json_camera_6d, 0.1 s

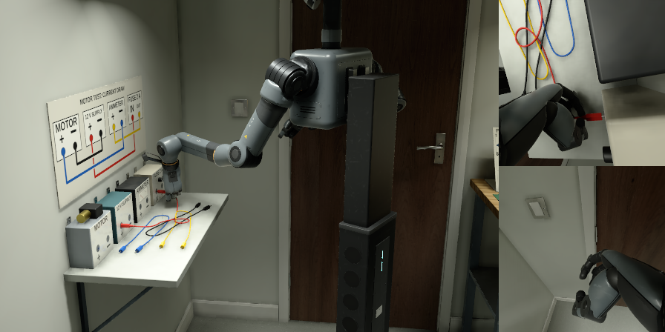R 136 -127 2313, -63 72 29, 30 -12 95, 11, tips 18 27 108, 26 65 109, 6 44 75, -13 40 67. L -320 103 2059, -19 39 90, -29 -90 33, 0, tips 17 -41 107, 25 -57 109, 6 -44 74, -13 -41 66. Base. Camera 1611, -1 -96 -27
{"right": {"position": [0.136, -0.127, 2.313], "rotation": [-0.718, -0.683, 0.136, 0.297, -0.124, 0.947], "gripper": 0.011, "thumb": [0.018, 0.027, 0.108], "index": [0.026, 0.065, 0.109], "middle": [0.006, 0.044, 0.075], "ring": [-0.013, 0.040, 0.067]}, "left": {"position": [-0.320, 0.103, 2.059], "rotation": [-0.937, 0.205, -0.281, -0.295, -0.898, 0.327], "gripper": 0.000, "thumb": [0.017, -0.041, 0.107], "index": [0.025, -0.057, 0.109], "middle": [0.006, -0.044, 0.074], "ring": [-0.013, -0.041, 0.066]}, "base": [0.000, 0.000, 0.000]}

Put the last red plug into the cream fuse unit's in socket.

{"right": {"position": [0.136, -0.127, 2.313], "rotation": [-0.718, -0.683, 0.136, 0.297, -0.124, 0.947], "gripper": 0.011, "thumb": [0.017, 0.027, 0.108], "index": [0.025, 0.066, 0.109], "middle": [0.006, 0.044, 0.075], "ring": [-0.013, 0.040, 0.067]}, "left": {"position": [-0.320, 0.103, 2.059], "rotation": [-0.937, 0.205, -0.282, -0.295, -0.898, 0.326], "gripper": 0.000, "thumb": [0.020, -0.054, 0.099], "index": [0.024, -0.044, 0.100], "middle": [0.006, -0.044, 0.072], "ring": [-0.013, -0.041, 0.063]}, "base": [0.000, 0.000, 0.000]}
